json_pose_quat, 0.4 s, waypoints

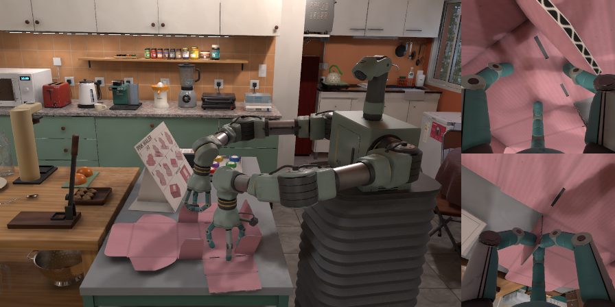R 612 -119 55, 17 -1 -98, 4 100 0, 1, tips 0 -11 132, 5 4 132, -6 4 131. L 526 84 17, 0 -1 -100, 4 100 -1, 82, tips 0 49 147, 42 -24 147, -43 -25 146. Base. Camera 719 1150 693, -18 -93 -31, -98 18 2
{"right": {"position": [0.612, -0.119, 0.055], "rotation": [0.087, 0.018, 0.996, -0.001], "gripper": 0.001, "thumb": [0.000, -0.011, 0.132], "index": [0.005, 0.004, 0.132], "middle": [-0.006, 0.004, 0.131]}, "left": {"position": [0.526, 0.084, 0.017], "rotation": [0.002, -0.021, -1.000, 0.006], "gripper": 0.082, "thumb": [0.000, 0.049, 0.147], "index": [0.042, -0.024, 0.147], "middle": [-0.043, -0.025, 0.146]}, "base": [0.000, 0.000, 0.000]}

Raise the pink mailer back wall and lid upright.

{"right": {"position": [0.582, -0.118, 0.053], "rotation": [0.078, 0.019, 0.997, 0.000], "gripper": 0.010, "thumb": [0.000, 0.007, 0.119], "index": [-0.014, -0.008, 0.110], "middle": [0.014, -0.009, 0.111]}, "left": {"position": [0.525, 0.084, 0.005], "rotation": [0.000, -0.019, -1.000, 0.000], "gripper": 0.085, "thumb": [0.000, 0.048, 0.147], "index": [0.040, -0.028, 0.147], "middle": [-0.046, -0.028, 0.147]}}
